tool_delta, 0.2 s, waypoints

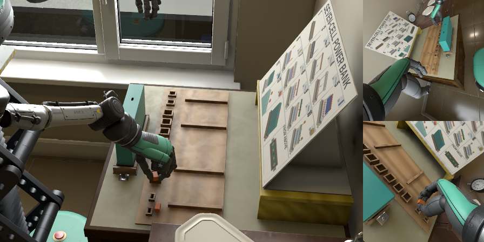R -54 852 900, 0 100 -2, 98 0 19, 7, tips 15 33 124, 24 55 126, 6 56 125, -10 40 57, -22 42 52. L -103 691 1403, 0 100 1, -54 -1 84, 32, tips 15 -23 124, 24 -70 126, 6 -70 126, -10 -40 66, -22 -39 59. Base. Camera 1714, 0 61 79, 100 0 0

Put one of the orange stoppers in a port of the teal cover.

R506499461501500500493t501512496i499493498m500494498r499501499l500500499 L500500500500500500499t500500500i500499500m500500500r500500499l500500500
